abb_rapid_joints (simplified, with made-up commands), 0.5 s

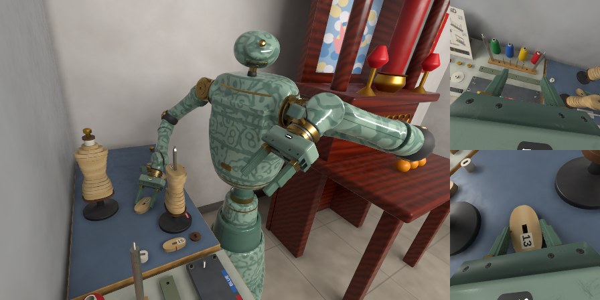R joints 17 54 -58 106 17 -32 51, 420 -224 816, 63 35 -70, 49 -87 1, 59. L joints 84 91 -60 130 100 -70 48, 452 351 1238, 73 -21 -65, -26 -96 1, 67. Torso joints 404. Base. Camera 806 567 1485, -68 -60 -42, -69 72 8
T_ROB_R: MoveAbsJ [17.1,54.3,-58.4,105.9,16.7,-31.6,51.0], v10, fine, tool0;
T_ROB_R: g_MoveTo 59.3;
T_ROB_L: MoveAbsJ [83.6,90.7,-60.3,129.9,99.8,-69.9,48.4], v10, fine, tool0;
T_ROB_L: g_MoveTo 66.9;
Set_torso [404.1];
Set_base [0.0,0.0,0.0];

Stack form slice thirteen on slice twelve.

T_ROB_R: MoveAbsJ [20.2,58.4,-59.4,112.0,22.4,-34.8,50.2], v50, fine, tool0;
T_ROB_R: g_MoveTo 55.3;
